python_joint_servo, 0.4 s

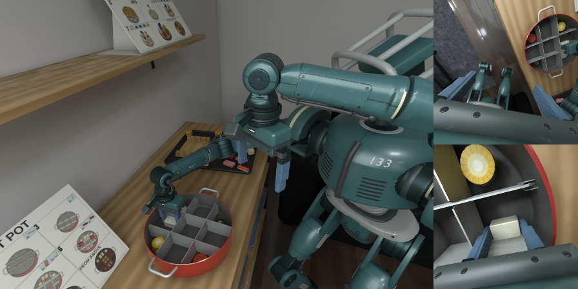R joints 59 46 -52 71 -114 97 -18, 542 -376 27, 0 0 -100, 56 -83 -1, 53. L joints 143 -4 -114 61 -32 97 -123, 413 -52 402, 0 0 -100, 0 -100 0, 110. Torso joints 318. Base. Camera 701 256 725, -44 -73 -52, -84 54 -6
right.servo_j([1.036, 0.807, -0.902, 1.234, -1.995, 1.688, -0.310])
right.gripper.move(0.053)
left.servo_j([2.496, -0.071, -1.993, 1.059, -0.559, 1.701, -2.154])
left.gripper.move(0.110)
torso.move(0.318)
base.move(0.000, 0.000, 0.000)

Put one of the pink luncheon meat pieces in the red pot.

right.servo_j([1.106, 0.820, -0.889, 1.264, -1.970, 1.776, -0.295])
